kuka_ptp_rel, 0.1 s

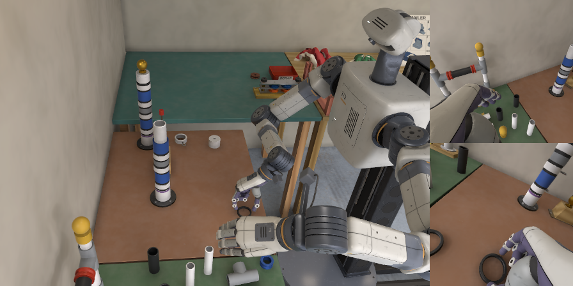R joints 40 18 -77 112 5 -93 97, 451 34 23, 6 23 -97, 97 -24 0, 32, tips 15 14 124, 16 79 125, 6 43 73, -10 40 65, -21 39 59. L joints 75 69 -47 75 109 -80 6, 576 415 368, -10 -52 -85, -98 20 -1, 96, tips 15 12 123, 21 -106 124, 4 -106 125, -13 -107 122, -28 -104 102. Torso joints 627. Camera 783 916 1015, -18 -78 -61, -98 19 5

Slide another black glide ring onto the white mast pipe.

R: PTP_REL {A1 -0.09, A2 -0.03, A3 -0.02, A4 -0.24, A5 -0.10, A6 0.22, A7 -0.01}
R: GRIP(35.3)
R: SET_little({little_x -1.0, little_y 0.0, little_z 0.0})
